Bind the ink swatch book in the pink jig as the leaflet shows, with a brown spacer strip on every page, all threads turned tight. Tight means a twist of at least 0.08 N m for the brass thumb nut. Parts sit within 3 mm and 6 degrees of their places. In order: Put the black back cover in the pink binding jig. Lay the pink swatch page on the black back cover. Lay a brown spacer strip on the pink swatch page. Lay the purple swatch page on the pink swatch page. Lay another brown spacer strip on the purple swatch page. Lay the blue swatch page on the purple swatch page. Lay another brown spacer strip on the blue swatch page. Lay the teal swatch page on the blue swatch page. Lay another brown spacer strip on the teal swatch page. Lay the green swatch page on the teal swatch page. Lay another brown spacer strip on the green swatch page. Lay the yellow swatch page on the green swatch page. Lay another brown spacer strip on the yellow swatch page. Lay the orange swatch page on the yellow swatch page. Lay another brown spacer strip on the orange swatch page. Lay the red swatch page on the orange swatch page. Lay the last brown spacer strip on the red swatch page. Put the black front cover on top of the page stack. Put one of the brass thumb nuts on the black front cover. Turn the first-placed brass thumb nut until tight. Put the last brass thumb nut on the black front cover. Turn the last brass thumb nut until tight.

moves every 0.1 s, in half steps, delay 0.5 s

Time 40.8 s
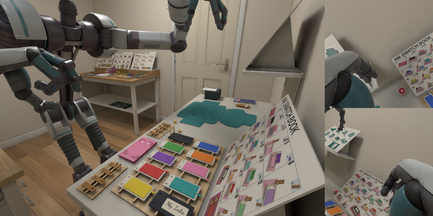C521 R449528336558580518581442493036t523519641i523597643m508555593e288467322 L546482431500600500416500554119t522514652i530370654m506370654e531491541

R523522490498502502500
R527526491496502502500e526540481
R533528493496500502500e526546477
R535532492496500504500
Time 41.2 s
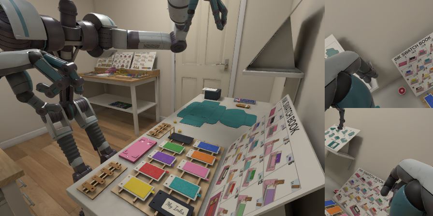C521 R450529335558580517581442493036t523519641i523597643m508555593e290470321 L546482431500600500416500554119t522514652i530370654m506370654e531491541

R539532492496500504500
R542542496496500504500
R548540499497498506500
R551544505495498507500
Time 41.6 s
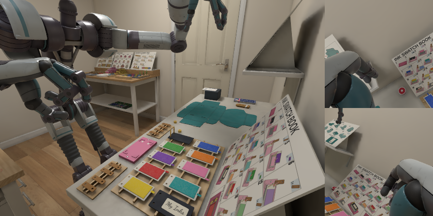C521 R455533333557581515582443493036t523519641i523597643m508555593e294476317 L546482431500600500416500554119t522514652i530370654m506370654e531491541

R553546509495496509500
R554548515495494509500e564552478
R556548521495492511500
R557552527493492511500
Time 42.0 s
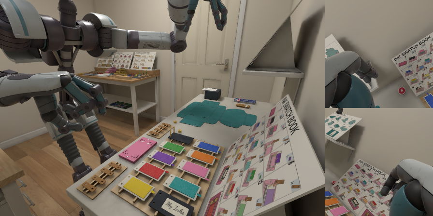C521 R463541332554583514584446495036t523519641i523597643m508555593e302486312 L546482431500600500416500554119t522514652i530370654m506370654e531491541

R558552536493490511500
R558552542493486511500
R557548549493484513500
R558548555491482513500e588552495
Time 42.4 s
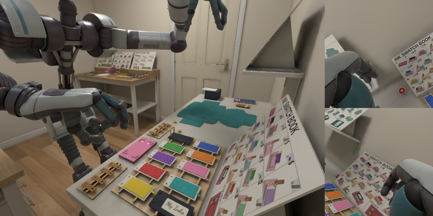C521 R474551334549586513587451499036t523519641i523597643m508555593e315499307 L546481431500600500416500554119t522514652i530370654m506370654e531491541

R556546559491482513500e591552501
R553544565493480513500e593546503
R551538569491478513500e593538505
R547538574491476513500e596536511
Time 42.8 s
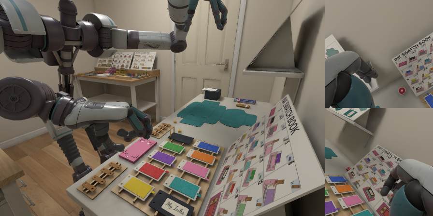C521 R486562341541591513591458508036t523519641i523597643m508555593e331510303 L546481431500600500416500554119t522514652i530370654m506370654e531491541

R546530576491474511500e594530513
R540530578493472511500e590528515
R536528579491472511500
R534520577491474509500
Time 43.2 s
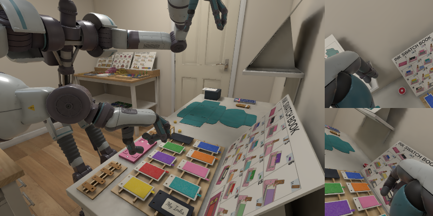C521 R498572353530595513592468523036t523519641i523597643m508555593e350520303 L546481431500600500416500554119t522514652i530370654m506370654e531491541

R528518578493474509500
R525514574493474507500
R521512572493474507500
R519512566493474507500
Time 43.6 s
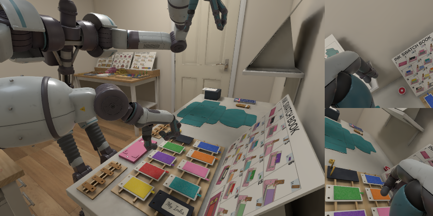C521 R507580369519598511588478542036t523519641i523597643m508555593e370527305 L546482431500600500416500554119t522514652i530370654m506370654e531491541

R516508563495474507500
R512508559495476507500
R509504553496480504500
R509502547496482502500
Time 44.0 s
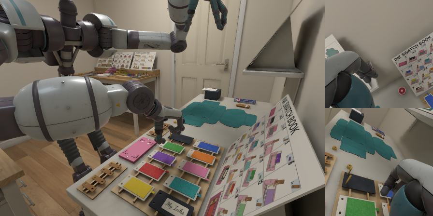C521 R513584385511599508579487559036t523519641i523597643m508555593e388530310 L546481431500600500416500554119t522514652i530370654m506370654e531491541

R506502542496484502500
R506500536496486502500
R503502528498488502500
R502500522498490502500
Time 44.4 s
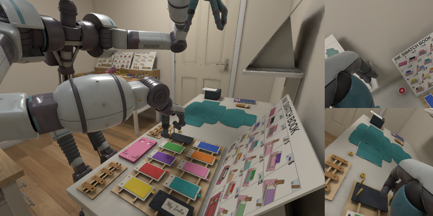C521 R516587398504600505567494574036t523519641i523597643m508555593e402531315 L547482431500600500416500554119t522514652i530370654m506370654e531491541

R502500516498494502500
R501498508
R500500502
hold
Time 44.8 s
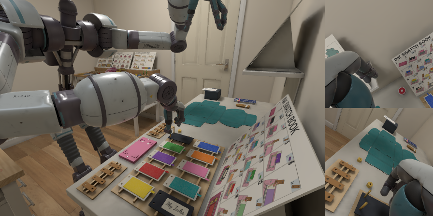C521 R517587407502600502558497581036t523519641i523597643m508555593e411532320 L546481431500600500416500554119t522514652i530370654m506370654e531491541

hold
R504518504
R509538505
R511548507
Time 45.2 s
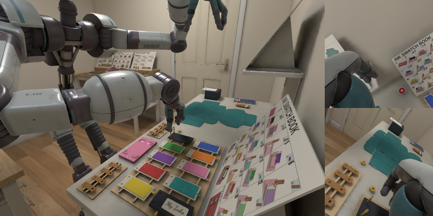C521 R518587411501600501554499584036t523519641i523597643m508555593e414532321 L547482431500600500416500554119t522514652i530370654m506370654e531491541

R513544507498498500500
R509536507
R506526503
R502514502
hold
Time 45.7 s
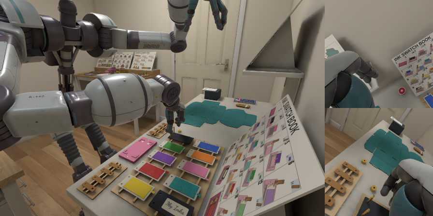C521 R519591411501600501554499584036t523519641i523597643m508555593e415534323 L546481431500600500416500554119t522514652i530370654m506370654e531491541

hold
hold
R500502500
R500504500
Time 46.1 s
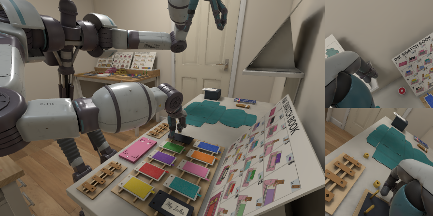C521 R521599412500600500553500585036t523519641i523597643m508555593e416537326 L547482431500600500416500554119t522514652i530370654m506370654e531491541

R500506500
R500506500
R500506500
R500500500
hold
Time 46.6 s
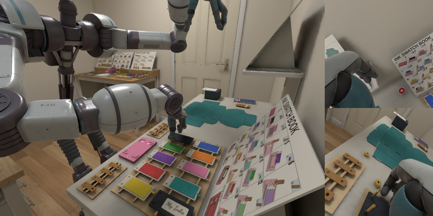C521 R521599412500600500553500584036t523519641i523597643m508555593e416538326 L546481431500600500416500554119t522514652i530370654m506370654e531491541

hold
hold
hold
hold
R496498500t500501500i500499500
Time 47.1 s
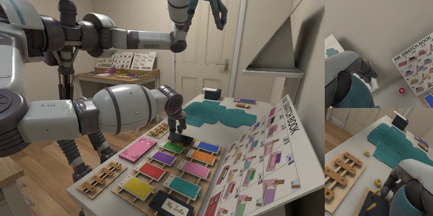C521 R521600412500600500553500584036t523519641i523597643m508555593e416538326 L546481431500600500416500554119t522514652i530370654m506370654e531491541

R494498499502502500500t500504499i500496499m500500498
Rt501507499i501493499m500499496
R498500498t501509499i501492499
Rt500498500i500502500m500500502
Rt500499500i500501500m500500501
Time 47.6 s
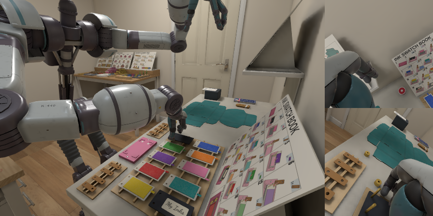C521 R521600412500600500553500584036t523519641i523597643m508555593e416538326 L546481431500600500416500554119t522514652i530370654m506370654e531491541

R500502500t500502499i500498499m500501497
Rt500497498i500503498m500500502
R500504500m500500503
hold
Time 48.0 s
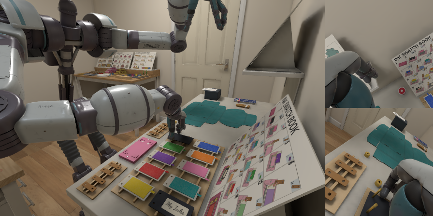C521 R520600412501600501554499584027t524525640i524591642m508554589e415538325 L546481431500600500416500554119t522514652i530370654m506370654e531491541

R500504500
R500504500
R500506500
R500508500
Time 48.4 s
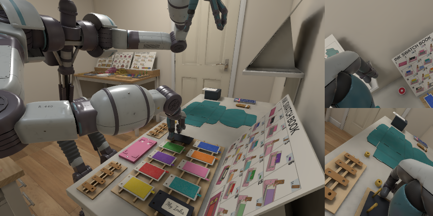C521 R520600412500600501554499584030t524523639i524593641m508554591e415538325 L546481431500600500416500554119t522514652i530370654m506370654e531491541

R500512500t500500501
hold
R500514500
Rt500500501
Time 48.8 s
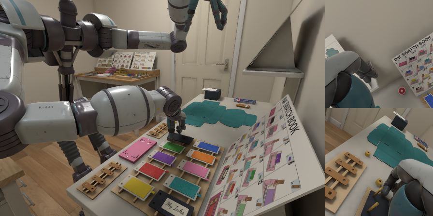C521 R520601412501600501554499584034t523520638i523596640m508554593e415539326 L546481431500600500416500554119t522514652i530370654m506370654e531491541

hold
Ri500500501
Rt500502497i500498497
Rt501505495i501494495
R500514500
